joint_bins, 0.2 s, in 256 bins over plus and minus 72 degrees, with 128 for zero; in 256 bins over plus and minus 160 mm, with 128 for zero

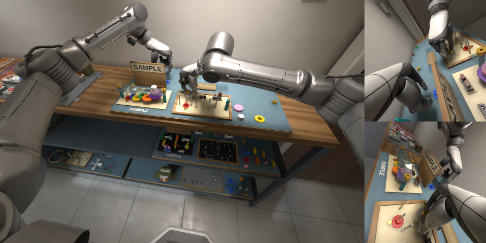R joints 79 35 -67 103 65 -64 36, 656 70 909, -1 -1 -100, 64 77 -1, 3, tips 17 37 123, 18 67 123, 7 47 73, -10 44 64. L joints 76 47 -51 67 105 -76 -42, 771 206 933, 0 0 -100, -26 97 0, 12, tips 15 -31 134, 16 -71 135, 7 -47 80, -11 -43 71. Torso joints 598. Base. Camera 136 13 1296, 67 11 -74, 16 -99 0

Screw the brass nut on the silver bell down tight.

128 124 126 131 112 111 164 9 128 123 130 128 132 130 128 128 129 128 128 129 128 128 128 128 128 128 128 29 128 128 128 128 128 128 128 128 128 128 128 128 128 128 128 128
